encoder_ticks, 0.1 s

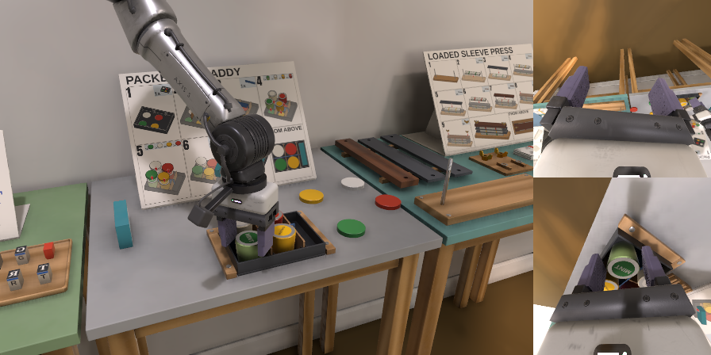R joints -2 43 -61 88 23 -50 -102, 195 -293 852, 0 0 -100, -43 -90 0, 57. L joints 17 22 -36 97 28 -97 36, 440 179 1056, 0 0 -100, 0 -100 0, 94. Torso joints 688. Base. Camera 760 -262 1231, -91 1 -42, 1 100 -1
2023,2541,1357,3054,2311,1475,891,57,2242,2302,1637,3149,2367,941,2460,94,688,0,0,2048

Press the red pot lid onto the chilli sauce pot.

2018,2554,1360,3088,2306,1457,903,57,2242,2302,1637,3149,2367,941,2460,94,688,0,0,2048
